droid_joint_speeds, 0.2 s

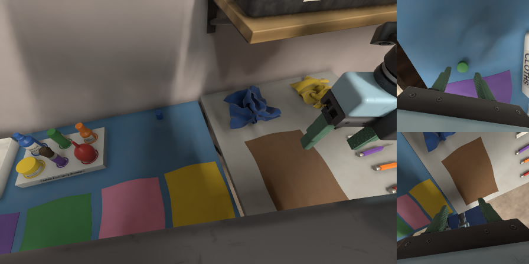R joints 131 64 -73 142 114 -102 89, 314 -250 232, 2 0 -100, -15 -99 0, 70. L joints 128 125 -106 111 -98 84 -126, 193 639 38, -1 0 -100, 92 -38 -1, 54. Torso joints 369. Base. Head -8 56. Camera 198 -10 478, 55 -8 -83, -14 -99 0

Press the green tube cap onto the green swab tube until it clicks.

[0.00, 0.00, 0.00, 0.00, 0.00, 0.00, 0.00, 0.36, -0.01, 0.00, -0.02, -0.01, -0.01, -0.03, -0.01, 0.51, 0.000, 0.000, 0.000, 0.00, 0.00, 0.00]
